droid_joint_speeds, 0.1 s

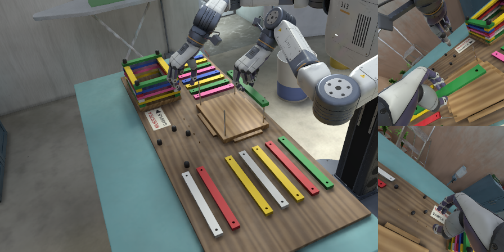R joints 86 43 -81 97 57 -74 56, 640 -180 188, 0 0 -100, 100 1 0, 35, tips 15 22 125, 24 72 125, 6 71 125, -10 40 66, -21 39 60. L joints 76 6 -77 111 42 -110 90, 461 -80 178, 1 0 -100, -100 -1 -1, 19, tips 14 -29 124, 24 -62 125, 7 -63 125, -10 -42 56, -22 -41 51. Torso joints 667. Base. Camera 922 716 756, -23 -75 -63, -92 37 -10

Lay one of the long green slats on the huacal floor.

[0.03, 0.00, 0.02, 0.00, 0.03, -0.03, -0.01, 0.64, 0.000, 0.000, 0.000, 0.000, 0.000, 0.000, 0.000, 0.000, 0.000, 0.000, 0.000, 0.000, 0.000, 0.000, 0.000, 0.58, -0.46, -0.50, -0.18, 0.57, 0.22, 0.74, 0.96, 0.000, 0.000, 0.000, 0.000, 0.000, 0.000, 0.000, 0.000, 0.000, 0.000, 0.000, 0.000, 0.000, 0.000, 0.000, -0.021, 0.000, 0.000, 0.00]
